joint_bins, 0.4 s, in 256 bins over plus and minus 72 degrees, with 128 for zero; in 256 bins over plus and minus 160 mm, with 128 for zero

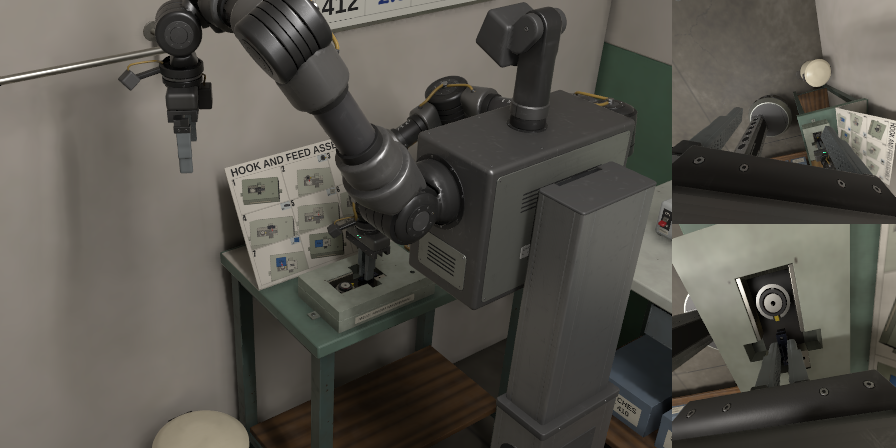R joints 83 -5 -112 86 -68 -6 93, 446 20 59, 0 0 -100, 100 -2 0, 11. L joints 3 147 3 107 -73 55 -5, 344 495 548, 0 0 -100, 86 -51 0, 110. Torso joints 818. Base. Camera -824 1043 1169, 69 -51 -52, -58 -81 2

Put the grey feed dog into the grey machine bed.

128 128 128 128 128 128 129 61 128 128 128 128 128 128 128 255 128 128 128 128
